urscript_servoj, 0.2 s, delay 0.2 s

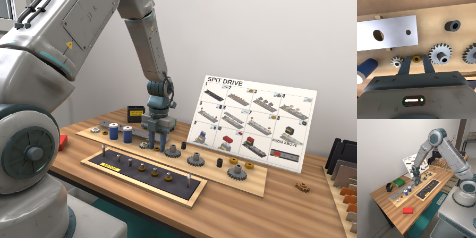R joints -7 36 -4 111 4 33 1, 538 33 870, 1 -1 -100, 0 -100 1, 33. Torso joints 532. Base. Camera -69 -311 1220, 87 38 -32, 43 -90 9
servoj([-0.1238, 0.6344, -0.0667, 1.9342, 0.0632, 0.5682, 0.0184])
rq_move(179)
set_torso([0.532])
set_base([0.000, 0.000, 0.0000])

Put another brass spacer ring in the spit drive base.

rq_move(227)
set_base([0.000, 0.000, -0.0001])
